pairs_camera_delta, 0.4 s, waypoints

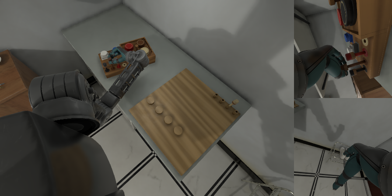R 342 647 323, 0 44 90, 95 -28 14, 96, tips 15 -12 123, 21 106 124, 4 106 125, -13 107 122. L -223 -235 804, -91 32 26, 20 90 -39, 19, tips 15 -29 125, 24 -64 126, 6 -64 125, -10 -43 57. Base. Head 72 64. Camera 1502, 0 -44 -90

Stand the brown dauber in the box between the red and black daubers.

R: thumb thumb_x=+0 thumb_y=+0 thumb_z=+0 index index_x=+0 index_y=+0 index_z=+0 middle middle_x=+0 middle_y=+0 middle_z=+0 ring ring_x=+0 ring_y=+0 ring_z=+0 | L: position x=+0 y=+2 z=+4 grip=-15 thumb thumb_x=+1 thumb_y=-7 thumb_z=-1 index index_x=-1 index_y=+5 index_z=-1 middle middle_x=+0 middle_y=+2 middle_z=-1 ring ring_x=+0 ring_y=+0 ring_z=+0 | base forward=+0 left=+0 turn_left=+0.0 | head pan=-0.1 tilt=+0.0
